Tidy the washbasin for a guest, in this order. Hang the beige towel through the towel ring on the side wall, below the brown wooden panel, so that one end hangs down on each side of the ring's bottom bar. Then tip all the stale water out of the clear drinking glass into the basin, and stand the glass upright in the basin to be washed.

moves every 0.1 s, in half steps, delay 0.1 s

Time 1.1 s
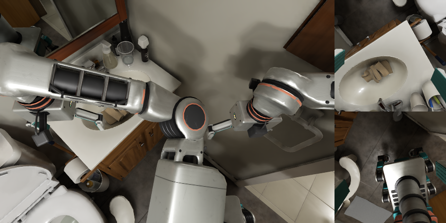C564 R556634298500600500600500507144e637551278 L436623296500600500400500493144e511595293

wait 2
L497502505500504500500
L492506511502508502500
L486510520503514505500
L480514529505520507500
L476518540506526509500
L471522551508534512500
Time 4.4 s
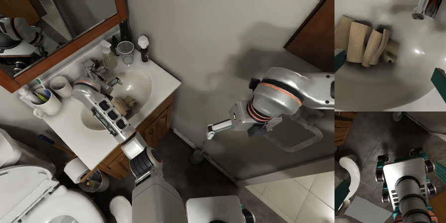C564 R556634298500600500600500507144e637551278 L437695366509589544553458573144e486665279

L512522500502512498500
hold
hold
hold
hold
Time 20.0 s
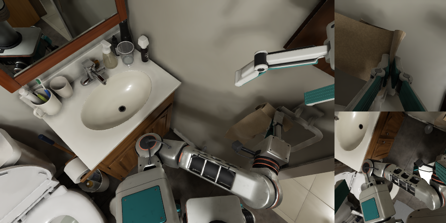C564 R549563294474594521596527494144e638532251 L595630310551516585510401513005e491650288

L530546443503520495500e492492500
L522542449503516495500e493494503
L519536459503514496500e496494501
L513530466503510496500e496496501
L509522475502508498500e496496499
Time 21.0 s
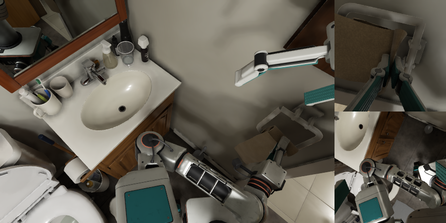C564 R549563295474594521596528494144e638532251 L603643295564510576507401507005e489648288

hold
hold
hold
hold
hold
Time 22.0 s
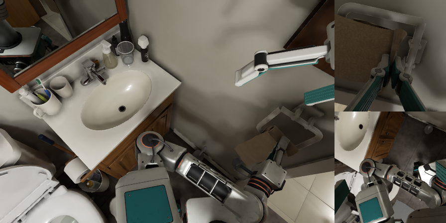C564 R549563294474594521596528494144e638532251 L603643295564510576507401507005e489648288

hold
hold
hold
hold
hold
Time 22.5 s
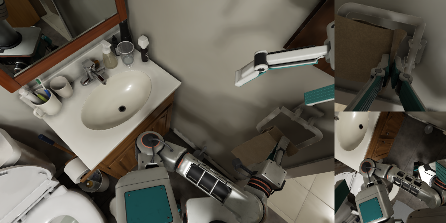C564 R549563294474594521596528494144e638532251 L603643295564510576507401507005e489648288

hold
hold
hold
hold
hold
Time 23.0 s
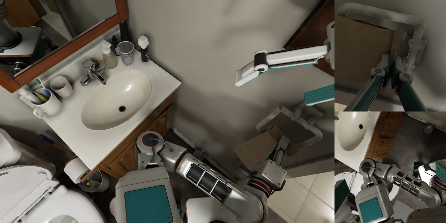C564 R549563294474594521596528494144e638532251 L603643295564510576507401507005e489648288

hold
hold
hold
hold
hold
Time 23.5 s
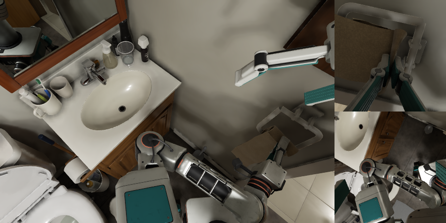C564 R549563294474594521596528494144e638532251 L603643295564510576507401507005e489648288

hold
hold
hold
hold
hold
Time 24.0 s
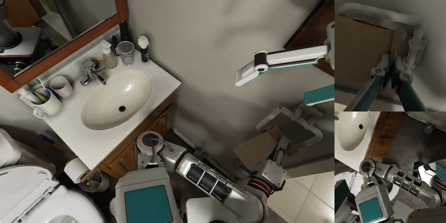C564 R549563294474594521596528494144e638532251 L603643295564510576507401507005e489648288

hold
hold
hold
hold
hold
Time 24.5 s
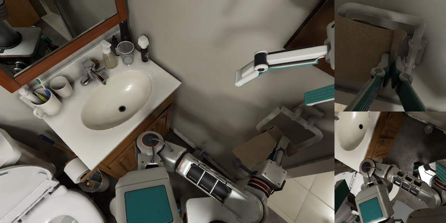C564 R549563294474594521596528494144e638532251 L603643295564510576507401507005e489648288

hold
L522502525503500496500
L543502551505500495500e510506500
L561504573506502493500e516508499
L564508576506502493500e520504502
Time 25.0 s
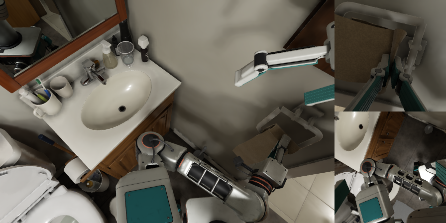C564 R549563294474594522596527494144e638532251 L606643298564509576506400507005e490649288

L551520561496502501500e520496504
L536536542485502511500e519484508
L522548525475502522500e516472511
L515556515470502527500e518466514
L510558512468500528500
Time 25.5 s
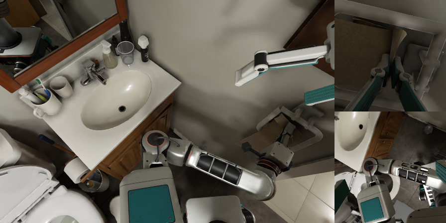C564 R549563294474594522596527494144e638532251 L615647309565512575507401509005e494647289

L508554510467500530500e524492505
L509546506468500526500e533564476
L507540504471500525500e545620450
L503538505473500521500e556634436
L502540509473500523500e568612438
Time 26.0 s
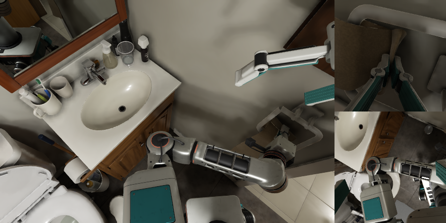C564 R549563294474594521596527494144e638532251 L618659311559543568527409533005e500652288

L502540509472500525500e571578449
L503532505480500520500e558544467
hold
hold
L500500500498498502500
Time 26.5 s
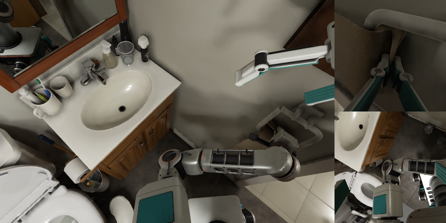C564 R549563294474594522596528494144e638532251 L618666313552561560540421546005e511669278

hold
hold
hold
L500500500
hold
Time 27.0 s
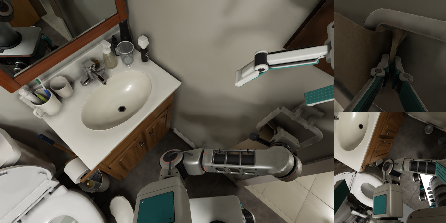C564 R549563294474594521596528494144e638532251 L618666313551562560540421547005e512668278

hold
hold
hold
hold
hold
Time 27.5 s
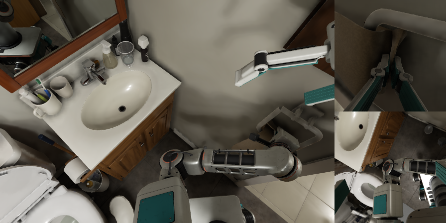C564 R549563294474594521596528494144e638532251 L618666313551562560540421547005e512668278

L500500500500500500523
hold
hold
hold
hold
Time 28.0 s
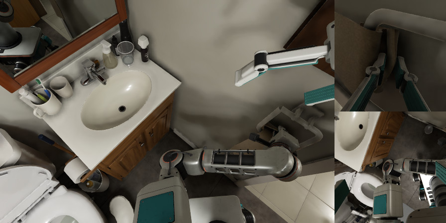C564 R549563294474594521596528494144e638532251 L618666313552561560540421547027e512668278

hold
hold
hold
L493492493505502497500e494514491
L480470478515502487500e486542469
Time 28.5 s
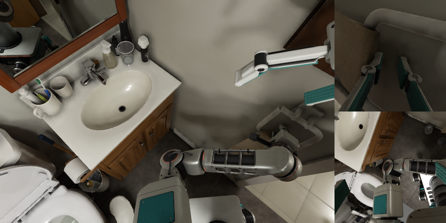C564 R549563294474594521596528494144e638532251 L618666313551561560540421547028e512668278

L461452461523504478500e473576440
L439444447528506473500e448588426
L420448439530510473500e416582420
L405456436530514473500e384572415
L414466442525514477500e385556422
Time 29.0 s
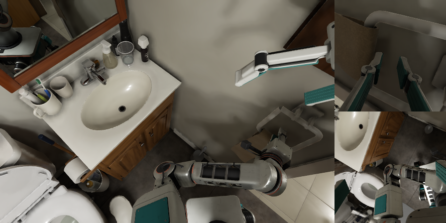C564 R549563294474594521596528494144e638532251 L610657305561545565530411534028e504681268

L441478459515510485500e419536445
L473488480508506491500e461516472
L495496495
hold
hold
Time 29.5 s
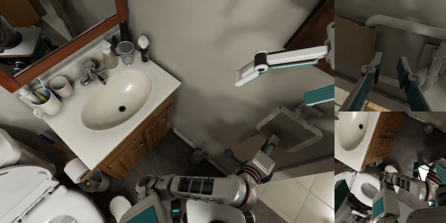C564 R549563294474594521596528494144e638532251 L599653297569531565522405522028e490688258

hold
hold
hold
hold
hold
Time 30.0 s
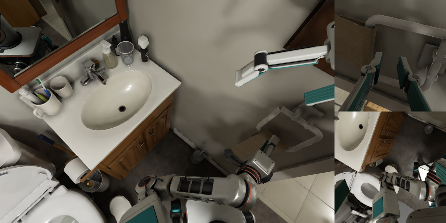C564 R549563294474594521596528494144e638532251 L599653297569531565522405522028e490688258

hold
hold
hold
hold
hold
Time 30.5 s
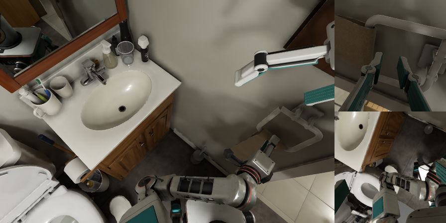C564 R549563294474594521596528494144e638532251 L599653297569531565522405522028e490688258

hold
hold
hold
hold
hold
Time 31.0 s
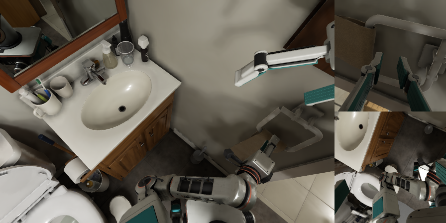C564 R549563294474594521596528494144e638532251 L599653297569531565522405522028e490688258

hold
hold
L488498508519504508540
L474496517536506513540
L465494523551510519540
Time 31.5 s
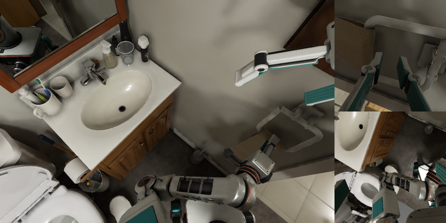C564 R549563294474594521596528494144e638532251 L598653298569529566524404517028e489688258

L458492526559512522540e403480485
L448488526575516532540e377464483
L431484529592518541530e353444479
L417484526602518549500e338424473
L408482522605518556500e334396475
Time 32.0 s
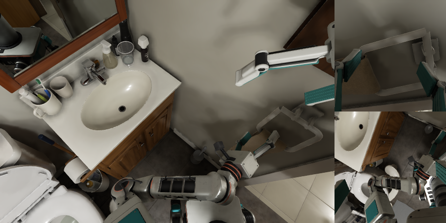C564 R549563294474594521596528494144e638532251 L587651304572510569543416467100e468683255

L404480519606516562500e340374476
L400480519605514566500
L398480520602510570500
L398480522600508571500
L401478525599506573500
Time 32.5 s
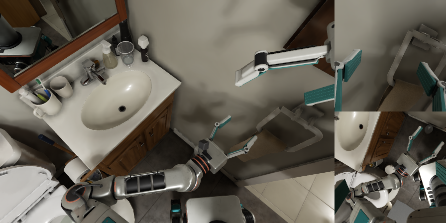C564 R549563294474594521596528494144e638532251 L567647308578495563562486423100e437660248

L404480530599504575500
L405482534597504577500
L407486538596504579500
L408486543594504578500
L409488547594504580500
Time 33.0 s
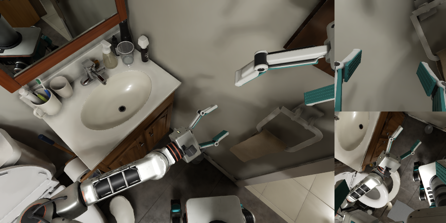C564 R549563294474594521596528494144e638532251 L547643314582497557543568441100e421640236

L410490551592504582500
L409492555591506584500
L411494558589508583500
L408496561589508585500
L410496563587510587500
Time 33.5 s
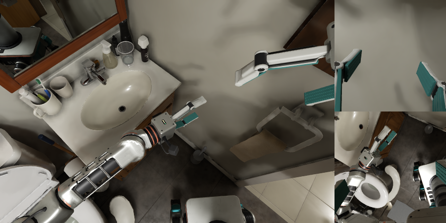C564 R549563294474594521596528494144e638532251 L529641325583510555488599500100e418636227

L409496565584512588500
L413496566582514590500e503490517
L415498568581516592500
L416500571579520593500
L418504573576522597500
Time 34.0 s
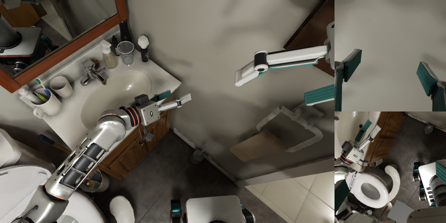C564 R549563294474594522596528494144e638532251 L511640338576527559438557554100e418636228

L419504578572522598500
L423504578570524600500
L424506583565526601500
L426508585563528602500
L427510589559530604500
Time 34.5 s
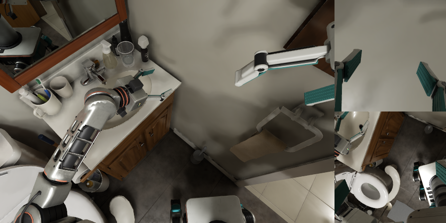C564 R549563294474594522596528494144e638532251 L494641354561545565439475575100e421637237

L429512590556532607500
L430512592552534608500
L432514594547534611500e536488566
L433514599541536612500
L433514599536536613500
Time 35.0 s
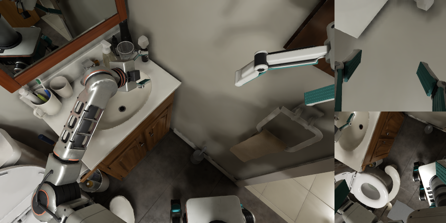C564 R549563294474594522596527494144e638532251 L479644373538558572500422563100e428637250

L433514601530536616500
L433514601525534617500
L432514603519534618500
L432514603513534619500
L432514603504532619500
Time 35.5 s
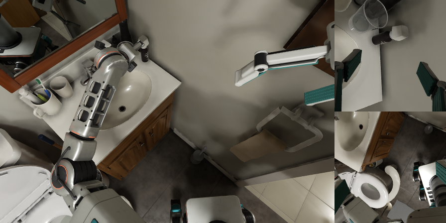C564 R549563294474594522596527494144e638532251 L465647394507563577574445539100e438634265

L434510595499528614500
L454506568499518584500
L474502536501510547500
hold
hold
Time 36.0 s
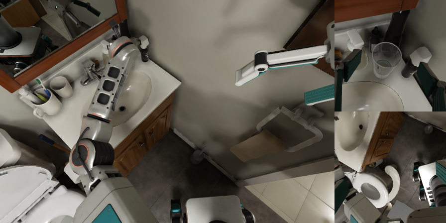C564 R549563295474594522596528494144e638532251 L455648408481560578597499525100e450629277

hold
hold
hold
R500502500 L500502500500500500500
R500512502e503518523 L500516500e502512502
R499530506498500500500e507542544 L502536502498500500500e501538506
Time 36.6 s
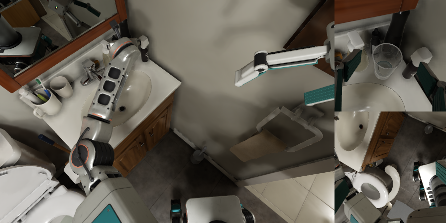C564 R549563294474594522596528494144e638532251 L455648408480559578597500525100e450629277

R498552508e510566561 L502562502e498562508
R500570512e511578566 L501580504498500500500e496578509
R498568508498500500500e511576557 L500576502e490580508
R500560502e507570546 L498562500e488574508
R500552498e504564540 L500550500e486570509
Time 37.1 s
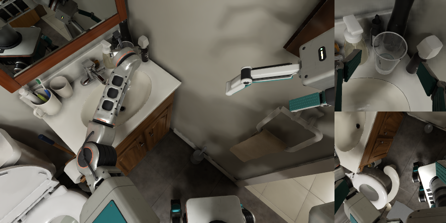C564 R548574296474594520596527493144e640544262 L455662409480560577597500525100e449641278

R501548496e503562535 L498542500e484568511
R501536494502500500500e498556528 Le481564513
R500516490e497538516 L500506500502500500500
L500490498
hold
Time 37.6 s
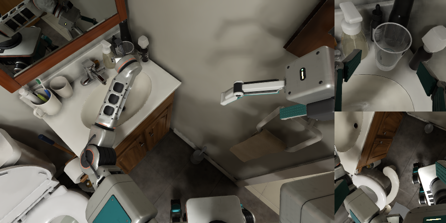C564 R548582295474594521596528493144e641556269 L455668409480560578597500525100e446654280

hold
L500508500
hold
hold
L494522527502500500500
